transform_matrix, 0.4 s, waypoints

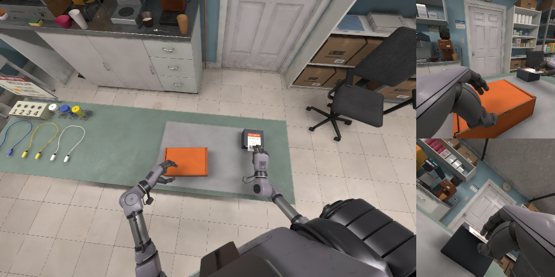R 309 -366 92, 68 -40 -61, 55 -27 79, 16, tips 15 31 124, 22 62 125, 5 61 126, -11 40 66, -27 37 59. L 374 98 132, -13 -66 -74, -81 50 -31, 52, tips 15 -13 124, 24 -80 125, 5 -80 125, -11 -40 66, -27 -38 59. Base. Camera 211 -23 869, 33 -15 -93, -42 -91 0
right matrix: 0.485 0.551 0.679 0.309 0.874 -0.273 -0.403 -0.366 -0.037 0.789 -0.614 0.092; gripper: 0.016; thumb: 0.015 0.031 0.124; index: 0.022 0.062 0.125; middle: 0.005 0.061 0.126; ring: -0.011 0.040 0.066; little: -0.027 0.037 0.059
left matrix: -0.575 -0.808 -0.125 0.374 -0.559 0.500 -0.662 0.098 0.598 -0.311 -0.739 0.132; gripper: 0.052; thumb: 0.015 -0.013 0.124; index: 0.024 -0.080 0.125; middle: 0.005 -0.080 0.125; ring: -0.011 -0.040 0.066; little: -0.027 -0.038 0.059
base: 0.000 0.000 0.000

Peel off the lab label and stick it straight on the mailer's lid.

right matrix: 0.486 0.551 0.679 0.311 0.873 -0.273 -0.404 -0.367 -0.037 0.789 -0.613 0.094; gripper: 0.001; thumb: 0.015 0.038 0.124; index: 0.021 0.054 0.125; middle: 0.005 0.051 0.126; ring: -0.011 0.040 0.065; little: -0.027 0.038 0.059
left matrix: -0.575 -0.808 -0.126 0.374 -0.558 0.500 -0.662 0.098 0.598 -0.311 -0.739 0.132; thumb: 0.015 -0.014 0.124; index: 0.023 -0.080 0.125; ring: -0.011 -0.040 0.065
